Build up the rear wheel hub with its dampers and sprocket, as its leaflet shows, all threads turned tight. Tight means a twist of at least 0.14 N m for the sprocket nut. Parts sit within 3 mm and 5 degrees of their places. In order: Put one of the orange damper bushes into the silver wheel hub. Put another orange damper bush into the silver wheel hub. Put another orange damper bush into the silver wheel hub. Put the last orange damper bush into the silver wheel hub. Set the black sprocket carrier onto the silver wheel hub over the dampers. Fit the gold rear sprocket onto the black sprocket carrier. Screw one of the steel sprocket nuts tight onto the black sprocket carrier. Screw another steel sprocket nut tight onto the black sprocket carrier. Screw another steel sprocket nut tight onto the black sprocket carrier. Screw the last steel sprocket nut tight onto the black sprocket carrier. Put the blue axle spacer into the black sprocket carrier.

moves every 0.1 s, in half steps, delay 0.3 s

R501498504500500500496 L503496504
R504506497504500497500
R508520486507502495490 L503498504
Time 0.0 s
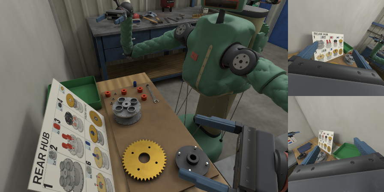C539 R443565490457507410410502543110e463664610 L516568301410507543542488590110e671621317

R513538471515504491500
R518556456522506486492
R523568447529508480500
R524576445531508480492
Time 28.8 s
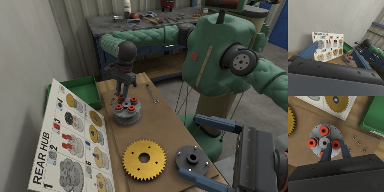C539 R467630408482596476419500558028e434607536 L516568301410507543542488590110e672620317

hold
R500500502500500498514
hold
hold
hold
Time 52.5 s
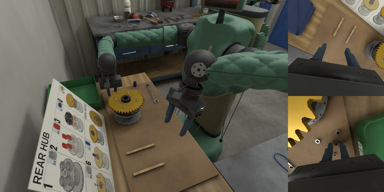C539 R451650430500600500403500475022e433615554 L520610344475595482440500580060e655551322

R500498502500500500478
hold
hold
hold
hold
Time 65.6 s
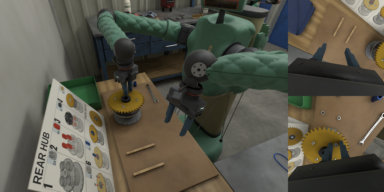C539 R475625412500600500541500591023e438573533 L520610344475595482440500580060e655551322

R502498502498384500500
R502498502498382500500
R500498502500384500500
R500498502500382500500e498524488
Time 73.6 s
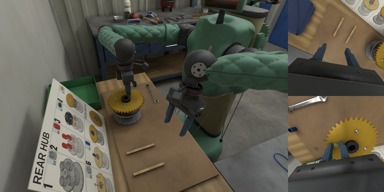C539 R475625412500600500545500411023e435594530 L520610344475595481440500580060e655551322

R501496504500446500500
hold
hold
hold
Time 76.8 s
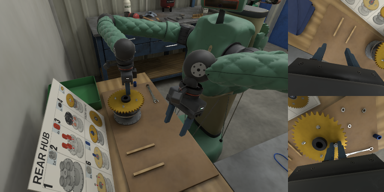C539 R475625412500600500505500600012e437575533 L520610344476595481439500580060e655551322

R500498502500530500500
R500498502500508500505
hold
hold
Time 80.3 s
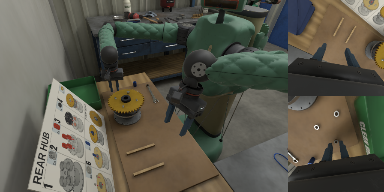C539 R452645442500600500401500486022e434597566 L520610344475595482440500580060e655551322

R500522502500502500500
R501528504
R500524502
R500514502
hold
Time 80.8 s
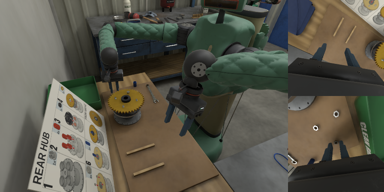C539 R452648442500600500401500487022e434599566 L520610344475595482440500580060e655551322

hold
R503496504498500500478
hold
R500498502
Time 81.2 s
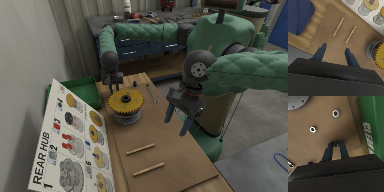C539 R452651442500600500401500487022e434600566 L520610344475595482440500580060e656551322

hold
hold
hold
R500482502500492500500
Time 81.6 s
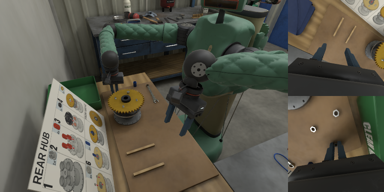C539 R452651442500600500401500487012e434600567 L520610344475595481440500580060e655551322

R500464502500482500500
R502436502500468500500
R504418499500454500500e500466488
R509404484500440500500e500458465
R514402463500430500500e499456447
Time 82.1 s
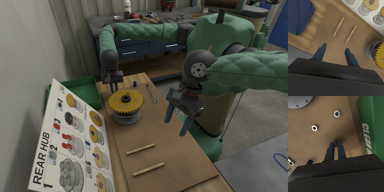C539 R452646442500600500402500479012e434597566 L520610344476595482440500580060e656551322

R523420439500426500500
R530436419500426500500
R536460406500432500500
R537474402500436500500
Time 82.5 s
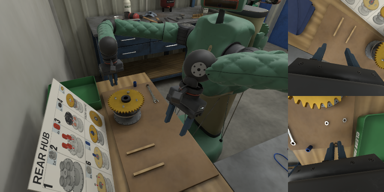C539 R454628436500600500420500440012e434588558 L520610344476595481439500580060e656551322

R537480402500438500500
R539480399498438500500
R538482397498436500500
R537484400498434500500
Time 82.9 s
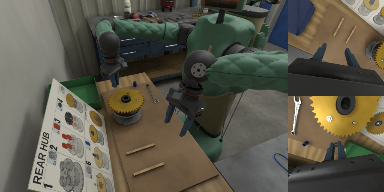C539 R461621417500600501457501410012e435586536 L520610344476595482439500580060e655551322

R533490411498440500500e525500402
R529500426498450500500e524500418
R519512458498466500500e515512447
R506522487498482500500
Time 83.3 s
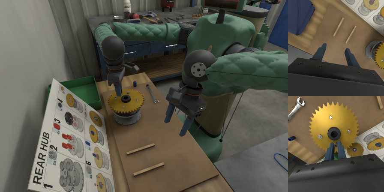C539 R468618396501600501502501400012e439585514 L520610344476595481439500580060e655551322

R499518504498492500500
hold
hold
hold
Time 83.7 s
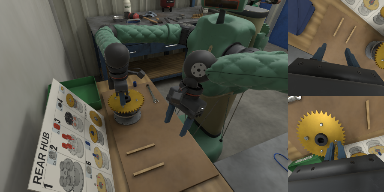C539 R471621387500600500523500403012e441587509 L520610344475595481439500580060e655550322

hold
hold
hold
hold
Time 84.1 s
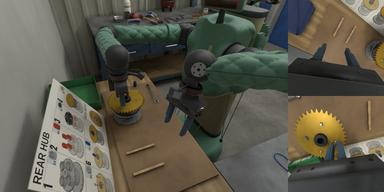C539 R472621387500600500524500403012e441587509 L520610344475595482439500580060e655551322

hold
R502502502
R502510502
R501514504
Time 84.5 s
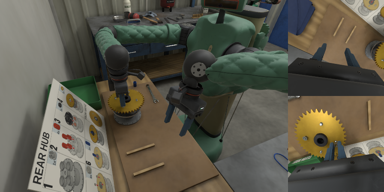C539 R471621388500600500524500403012e441587509 L520610344476595481439500580060e655551322

R501512504
R501506504
hold
hold
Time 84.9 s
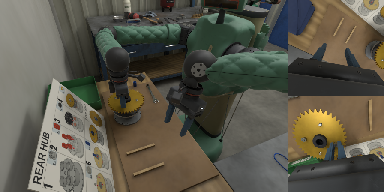C539 R471624388500600500524500403012e440588509 L520610344475595482439500580060e655551322

R500500502500544500500
R500500502500590500500
R500500502500614500500
R500500502500616500500
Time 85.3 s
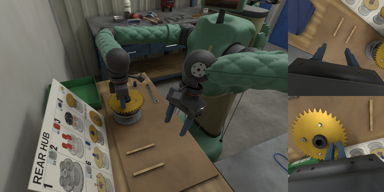C539 R472624388500600500514500401012e440588509 L520610344475595481439500580060e655551322

R500500502500616500500
R500500502500614500500
R500500502500616500500
R500500502500614500500e505484493
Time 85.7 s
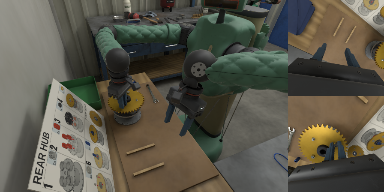C539 R472624388500600500439500421012e441586509 L520610344475595481440500580060e655551322

R500500502500612500500
R500500502500614500500
R500500502500618500500
R500500502500616500500
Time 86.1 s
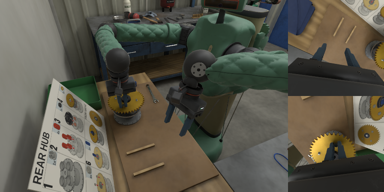C539 R472625388500600500401500488012e441582510 L520610344475595481440500580060e655551322

R500498502500616500500
R500498502500616500500
R500498502500614500500
R500498502500614500500
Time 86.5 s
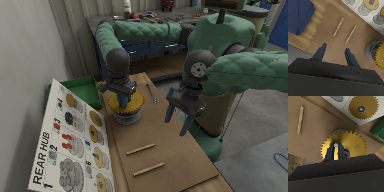C539 R472625388500600500424500565012e441579510 L520610344475595481439500580060e655551322

R501498504500616500500
R501498504500618500500e507480493
R501498504500620500500
R500498502500618500500
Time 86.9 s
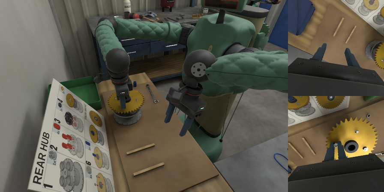C539 R472625388500600500494500600012e442575511 L520610344475595481439500580060e655551322

R500498502500610500500
R501498504500576500500
R501498504500542500511
hold
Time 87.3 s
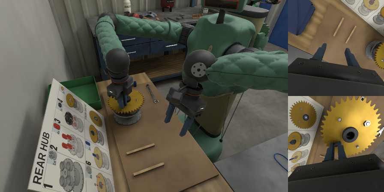C539 R472625388500600500569500573012e443570511 L520610344475595481439500580060e655551322

hold
hold
R502496502500488500500
R502496502500446500500
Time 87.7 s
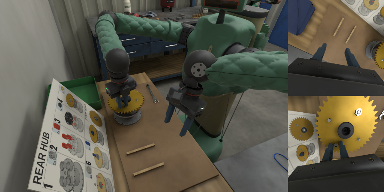C539 R471625388500600500581500559023e444568512 L520610344476595482439500580060e655551322

R500496502500406500500
R500498502500386500500
R501498504500384500500
R503496504498384500500e498524488
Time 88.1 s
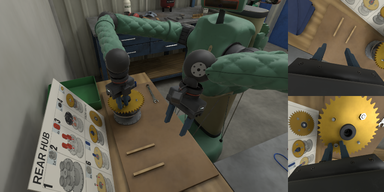C539 R472625388500600500556500583023e443571511 L520610344475595482440500580060e655551322

R501496504498384500500
R500498502500384500500
R500498502500384500500
R502496502500384500500
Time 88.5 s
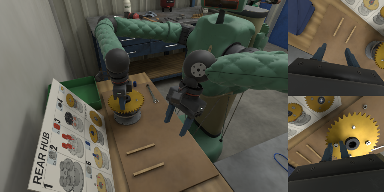C539 R471625388500600500477500597023e442575511 L520610344475595481440500580060e655551322

R501498504500382500500
R500496502498384500500
R501496504498384500500
R503496504500382500500
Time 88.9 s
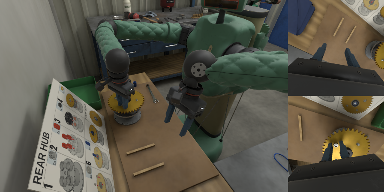C539 R471625388500600501412500548023e441580510 L520610344475595482439500580060e655551322

R502498502500384500500
R500498502500382500500
R501498504500384500500
R501496504500384500500
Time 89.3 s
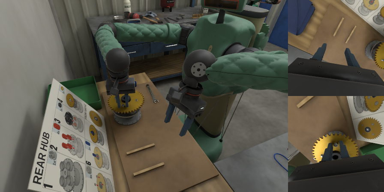C539 R472625388500600500405500468023e441584509 L520610344475595481440500580060e655551322

R500496502500384500500e502512489
R500496502500382500500
R502496502500384500500
R503498504500384500500
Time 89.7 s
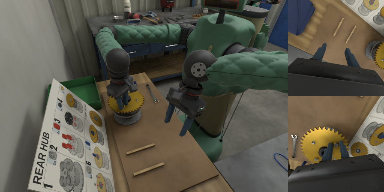C539 R471625388500600500460500409023e441587509 L520610344475595481439500580060e655551322

R501496504500384500500
R501496504500382500500
R500498502500382500500
R500498502500390500477
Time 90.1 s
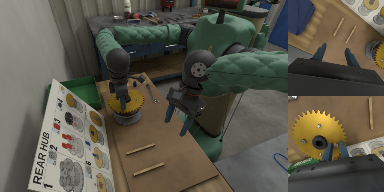C539 R472624388500600500540500408023e440589509 L520610344475595482440500580060e655551322

R500496502500428500500
R501496504500472500500
hold
R501496504500506500500
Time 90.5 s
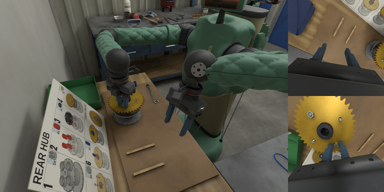C539 R471625387500600500590500457013e440591508 L520610344475595482440500580060e655551322

R501496504500546500500
R501496504500588500500
R501496504500610500500
R501498504500614500500
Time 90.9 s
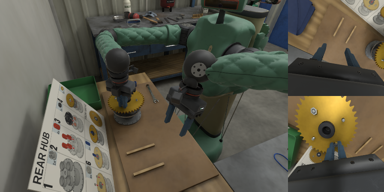C539 R471625387500600500586500448012e440591508 L520610344475595482439500580060e655551322

R501498504500616500500
R501498504500614500500e503486495
R501498504500616500500
R501498504500616500500
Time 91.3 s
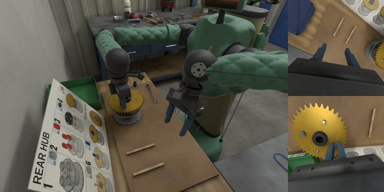C539 R471625388500600500523500403012e440590509 L520610344475595481439500580060e655551322

R500498502500616500500
R502498502500616500500
R502498502500616500500
R500498502500616500500
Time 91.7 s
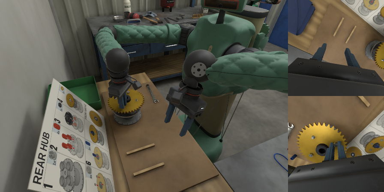C539 R471625388500600500445500416012e441586510 L520610344475595481439500580060e655551322

R500498502500616500500
R500498502500616500500
R500498502500612500500
R500498502500614500500
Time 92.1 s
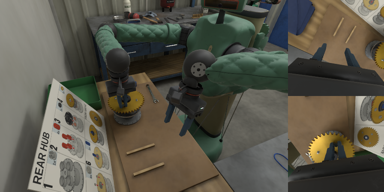C539 R472625388500600500401500484012e441583510 L520610344475595481440500580060e655551322

R500498502500616500500e505480495
R500498502500614500500
R500498502500614502500
R500498502500616502500
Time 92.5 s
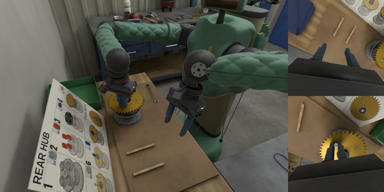C539 R472625388500600500421500561012e441579510 L520610344475595481439500580060e655551322

R500498502500614500500
R500498502500616500500
R498498502500616500500
R499498504500616502500
